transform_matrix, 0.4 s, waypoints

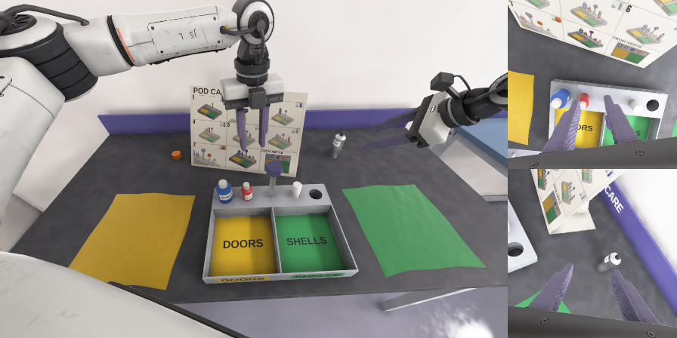R 678 -175 209, 43 49 -76, 90 -31 30, 68. L 520 150 225, 0 0 -100, 58 -82 0, 41. Base. Head 18 46. Camera 147 25 533, 66 21 -72, 31 -95 0
right matrix: 0.088 0.899 0.429 0.678 0.813 -0.314 0.491 -0.175 0.576 0.305 -0.758 0.209; gripper: 0.068
left matrix: 0.816 0.578 0.002 0.520 0.578 -0.816 0.002 0.150 0.003 0.000 -1.000 0.225; gripper: 0.041
base: 0.000 0.000 0.000
head: 0.313 0.804

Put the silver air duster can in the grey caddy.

right matrix: 0.396 0.699 0.596 0.750 0.590 -0.691 0.418 -0.145 0.704 0.186 -0.685 0.193
left matrix: 0.816 0.578 0.002 0.520 0.578 -0.816 0.001 0.149 0.003 0.000 -1.000 0.225
